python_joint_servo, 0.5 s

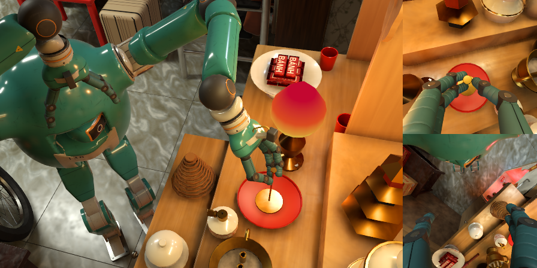R joints 159 42 -71 89 137 -106 3, 303 33 254, 0 0 -100, 0 100 0, 126, tips 0 -75 146, 12 74 147, -12 74 147. L joints -19 141 56 90 -85 72 -22, 606 334 132, 53 25 -81, 44 -90 1, 6, tips 0 12 146, 12 -13 146, -12 -10 147. Torso joints 398. Camera 947 22 866, -56 26 -79, 49 87 -7
right.servo_j([2.769, 0.724, -1.233, 1.552, 2.390, -1.845, 0.053])
right.gripper.move(0.126)
right.move_thumb(0.000, -0.075, 0.146)
right.move_index(0.012, 0.074, 0.147)
right.move_middle(-0.012, 0.074, 0.147)
left.servo_j([-0.338, 2.461, 0.979, 1.578, -1.489, 1.249, -0.385])
left.gripper.move(0.006)
left.move_thumb(0.000, 0.012, 0.146)
left.move_index(0.012, -0.013, 0.146)
left.move_middle(-0.012, -0.010, 0.147)
torso.move(0.398)

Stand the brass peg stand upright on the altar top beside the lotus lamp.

right.servo_j([2.770, 0.725, -1.233, 1.553, 2.390, -1.845, 0.054])
left.servo_j([-0.326, 2.465, 0.983, 1.564, -1.477, 1.264, -0.399])
left.gripper.move(0.000)
left.move_thumb(0.000, 0.005, 0.146)
left.move_index(0.012, -0.005, 0.147)
left.move_middle(-0.012, -0.003, 0.146)
